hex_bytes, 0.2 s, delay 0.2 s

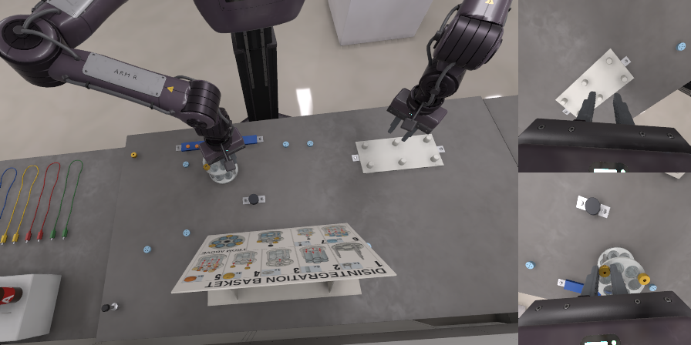R -149 689 335, 0 100 0, -89 0 -46, 19. L 328 634 377, 0 100 0, -74 0 67, 30. Base. Camera 790, -8 92 39, 100 9 0

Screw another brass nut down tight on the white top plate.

8087FC8017FD801DBBE01800800800800800800BA7800800800
